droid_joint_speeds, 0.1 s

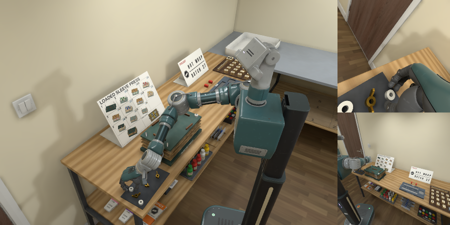R joints 76 -3 -107 76 -140 66 -91, 543 204 21, 0 0 -100, 99 17 0, 28, tips 15 26 125, 24 68 125, 7 68 126, -10 41 65, -21 39 59. Torso joints 709. Base. Camera 176 882 1062, 20 -76 -61, -97 -25 0

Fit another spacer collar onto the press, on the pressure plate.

[-0.02, 0.01, 0.02, -0.02, 0.00, -0.01, -0.04, 0.71, 0.000, 0.000, 0.000, 0.000, 0.000, 0.000, 0.000, 0.000, 0.000, 0.000, 0.000, 0.000, 0.000, 0.000, 0.000, 0.000, 0.000, 0.000, 0.00]
